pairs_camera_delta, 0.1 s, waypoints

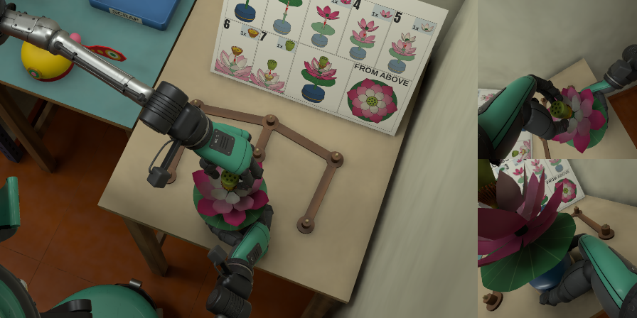R -11 104 1368, -42 -50 76, 88 -45 18, 84, tips 16 -4 124, 24 96 126, 7 96 126, -10 43 56, -22 42 51. L -18 32 1201, -1 36 93, -97 -23 8, 33, tips 15 -23 124, 24 -71 125, 6 -71 125, -10 -40 66, -21 -39 59. Base. Camera 1343, 1 -36 -93

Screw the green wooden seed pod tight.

R: position x=+0 y=+1 z=+2 rotation rx=+0.1 ry=+0.7 rz=+0.6 grip=-15 thumb thumb_x=-3 thumb_y=+25 thumb_z=+1 index index_x=-1 index_y=-11 index_z=+1 middle middle_x=+0 middle_y=-11 middle_z=+0 ring ring_x=+0 ring_y=-1 ring_z=+0 little little_x=+1 little_y=+0 little_z=+0 | L: position x=+2 y=-1 z=+0 rotation rx=+0.6 ry=-8.7 rz=-22.7 thumb thumb_x=+0 thumb_y=+0 thumb_z=+0 index index_x=+0 index_y=+0 index_z=+0 ring ring_x=+0 ring_y=+0 ring_z=+0 little little_x=+1 little_y=+0 little_z=+0 | base forward=+1 left=+0 turn_left=+0.0
